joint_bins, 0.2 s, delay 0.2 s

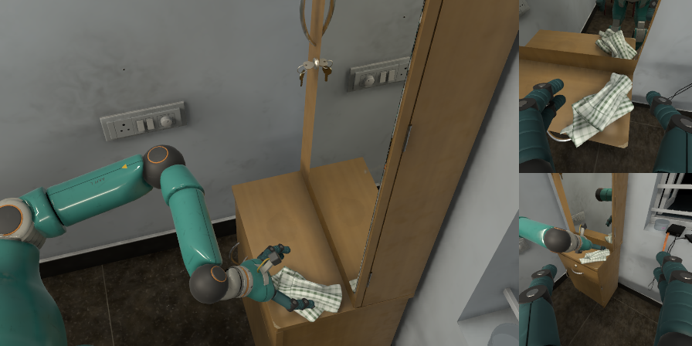R joints 63 82 50 142 99 -85 127, 425 -228 977, 78 53 -34, 56 -83 0, 126, tips 0 -75 146, 12 74 147, -12 74 147. L joints 134 42 -77 102 -134 100 1, 665 20 785, 78 18 -60, 17 -98 -7, 109, tips 0 64 146, 12 -62 147, -12 -62 146. Torso joints 171. Camera 427 -601 2019, 15 58 -80, 97 -26 0

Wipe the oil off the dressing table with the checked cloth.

128 129 128 128 128 128 128 255 128 128 128 128 128 128 128 128 128 137 132 123 135 137 128 134 222 128 128 129 128 128 128 128 128 128 128
